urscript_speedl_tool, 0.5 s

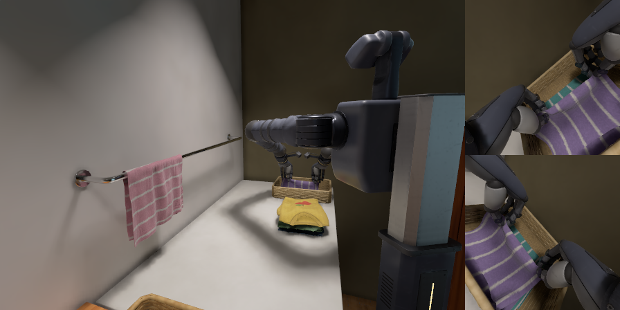R 466 404 1307, -5 100 2, 2 -1 100, 0, tips 17 46 122, 21 58 126, 4 55 124, -13 52 121, -27 54 110. L 327 404 1362, 5 100 -2, -49 1 -87, 0, tips 17 -44 122, 21 -59 126, 3 -58 125, -13 -53 122, -28 -54 110. Base. Camera 492, 0 18 98, 100 3 0

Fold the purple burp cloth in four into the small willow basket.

speedl(in_tool([-0.026, 0.062, 0.057, 0.00, 0.00, 0.00]), a=5) # right
rq_move(255) # right
set_thumb([0.000, -0.001, 0.002]) # right
set_index([0.000, 0.000, 0.000]) # right
set_middle([-0.001, -0.003, -0.001]) # right
set_ring([0.000, 0.000, 0.000]) # right
set_little([0.000, 0.000, 0.000]) # right
speedl(in_tool([-0.013, -0.066, 0.056, 0.00, 0.00, 0.00]), a=5) # left
rq_move(255) # left
set_thumb([0.000, 0.000, 0.000]) # left
set_index([0.000, 0.000, 0.000]) # left
set_middle([0.000, 0.000, 0.000]) # left
set_ring([0.000, 0.000, 0.000]) # left
set_little([0.000, 0.000, 0.000]) # left
set_base([0.000, 0.000, 0.000])
